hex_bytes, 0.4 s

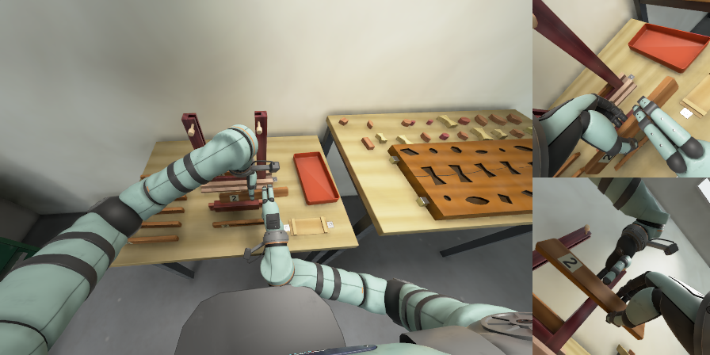R 8 456 276, -8 42 90, -4 -91 42, 25, tips 12 23 106, 18 60 107, 4 61 107. L -34 448 280, 8 91 -40, 4 -41 -91, 30, tips 13 -18 105, 18 -60 105, 3 -60 106. Base. Camera 1344, 1 80 60, 100 -2 0

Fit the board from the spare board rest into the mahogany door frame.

800800800800800800E0680080080080080080080080080080580583C800800800B077FF7B180D80282880D80083380C800800800
